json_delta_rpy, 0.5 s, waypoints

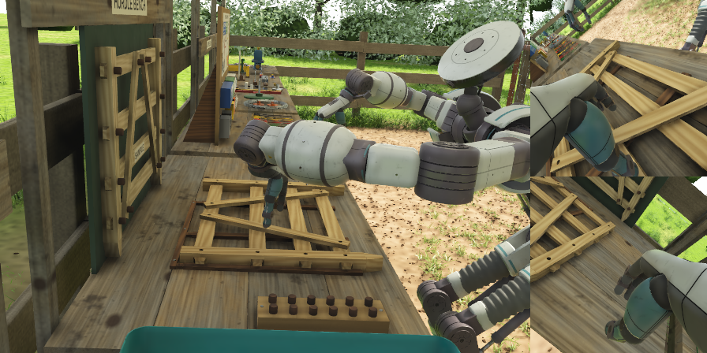R 529 -425 158, -1 0 -100, 98 17 -1, 52, tips 21 22 153, 30 94 155, 5 94 155. L 759 225 90, -1 -2 -100, 33 94 -2, 69, tips 21 3 153, 22 -118 155, 9 -54 93. Base. Camera 834 1540 588, -3 -96 -29, -100 2 5

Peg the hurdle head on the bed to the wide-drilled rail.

{"right": {"position": {"x": -0.5, "y": 0.7, "z": 0.8}, "rotation": {"roll": -0.1, "pitch": 0.0, "yaw": 0.0}, "grip": 0.43, "thumb": {"thumb_x": -0.1, "thumb_y": 0.1, "thumb_z": 0.0}, "index": {"index_x": 0.0, "index_y": 0.1, "index_z": 0.0}, "middle": {"middle_x": 0.0, "middle_y": -0.1, "middle_z": -0.1}}, "left": {"position": {"x": -51.2, "y": 114.3, "z": -4.1}, "rotation": {"roll": -0.2, "pitch": 0.0, "yaw": 20.9}, "grip": 0.35, "thumb": {"thumb_x": 0.5, "thumb_y": -19.2, "thumb_z": -7.5}, "index": {"index_x": 0.6, "index_y": 19.8, "index_z": -9.5}, "middle": {"middle_x": -0.2, "middle_y": -0.2, "middle_z": -0.1}}, "base": {"forward": 0.0, "left": 0.1, "turn_left": 0.0}}
